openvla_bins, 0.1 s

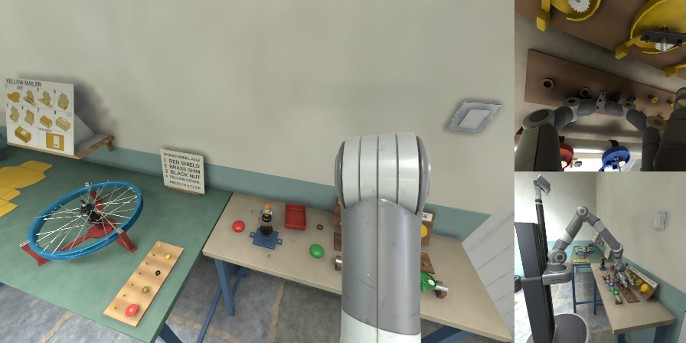R 414 295 783, 18 77 61, 98 -14 -11, 13, tips 0 -19 158, 30 125 157, 0 17 160, -30 124 157. Base. Camera 734, 0 -78 -62

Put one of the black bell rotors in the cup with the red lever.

128 128 128 128 128 128 18 128 130 128 128 128 128 128 126 128 128 128 128 128 128 128
